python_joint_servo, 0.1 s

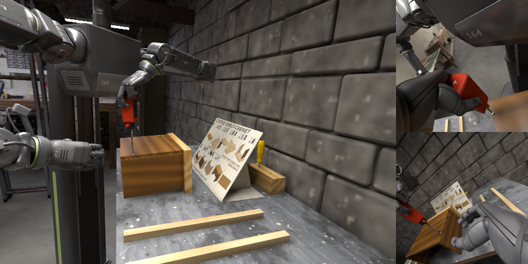R joints -52 108 -11 105 21 62 111, 282 -280 248, -47 85 -22, 88 45 -13, 30, tips 12 18 104, 18 61 105, 3 61 106, -10 62 102, -23 63 92. L joints 82 20 -83 130 96 -64 -10, 240 -64 347, -4 6 -100, 47 88 3, 31, tips 35 -19 103, 15 -67 105, 4 -58 103, -9 -36 47, -18 -35 42. Torso joints 842. Base. Camera 740 -671 406, -37 91 -19, 92 39 5
right.servo_j([-0.910, 1.891, -0.199, 1.838, 0.372, 1.080, 1.931])
right.gripper.move(0.030)
right.move_thumb(0.012, 0.018, 0.104)
right.move_index(0.018, 0.061, 0.105)
right.move_middle(0.003, 0.061, 0.106)
right.move_ring(-0.010, 0.062, 0.102)
right.move_little(-0.023, 0.063, 0.092)
left.servo_j([1.435, 0.357, -1.442, 2.263, 1.681, -1.116, -0.171])
left.gripper.move(0.031)
left.move_thumb(0.035, -0.019, 0.103)
left.move_index(0.015, -0.067, 0.105)
left.move_middle(0.004, -0.058, 0.103)
left.move_ring(-0.009, -0.036, 0.047)
left.move_little(-0.018, -0.035, 0.042)
torso.move(0.842)
base.move(0.000, 0.000, 0.000)

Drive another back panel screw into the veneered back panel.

right.servo_j([-0.909, 1.892, -0.199, 1.838, 0.372, 1.080, 1.932])
right.move_index(0.017, 0.061, 0.106)
left.servo_j([1.426, 0.357, -1.454, 2.259, 1.674, -1.117, -0.186])
left.gripper.move(0.016)
left.move_thumb(0.025, -0.048, 0.093)
left.move_index(0.016, -0.050, 0.102)
left.move_middle(0.004, -0.048, 0.100)
left.move_little(-0.018, -0.035, 0.043)
